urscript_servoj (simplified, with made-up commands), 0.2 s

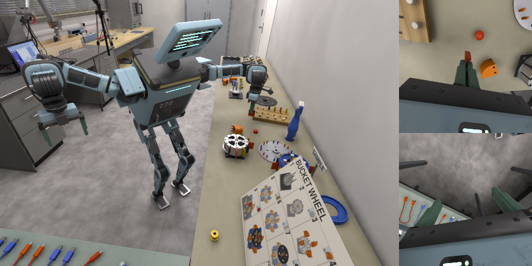R joints 75 125 -37 110 117 -93 -3, 274 -577 240, 0 0 -100, 0 100 0, 110. L joints 123 72 -82 119 95 -99 -107, 433 356 128, 0 1 -100, 42 -91 0, 3. Torso joints 355. Base. Camera 1066 -606 708, -62 54 -57, 64 77 3
right: servoj([1.3054, 2.1774, -0.6423, 1.9126, 2.0407, -1.6229, -0.0461])
right: rq_move(0)
left: servoj([2.1487, 1.2508, -1.4256, 2.0745, 1.6642, -1.7281, -1.8730])
left: rq_move(248)
set_torso([0.355])
set_base([0.000, 0.000, 0.0000])

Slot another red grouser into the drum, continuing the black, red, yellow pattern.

right: servoj([1.3062, 2.1772, -0.6431, 1.9112, 2.0415, -1.6229, -0.0475])
left: servoj([2.1462, 1.0575, -1.4245, 2.0476, 1.6658, -1.7177, -2.1387])
left: rq_move(255)
set_base([0.000, 0.000, 0.0002])
